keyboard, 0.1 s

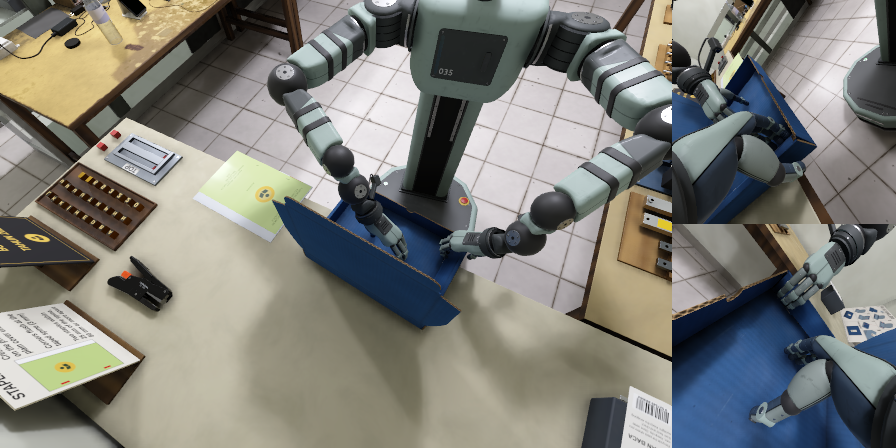R 82 793 372, 0 100 -3, 77 -2 -63, 81, tips 13 -7 103, 17 89 104, 4 89 105, -10 90 102. L 259 781 338, 8 100 -4, 87 -9 -49, 38, tips 13 -18 104, 18 -68 105, 4 -70 105, -10 -69 102. Base. Camera 1606, -6 87 48, 100 6 0

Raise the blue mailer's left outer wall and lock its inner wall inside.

R> x12 L> z6 thumb 0 1 0
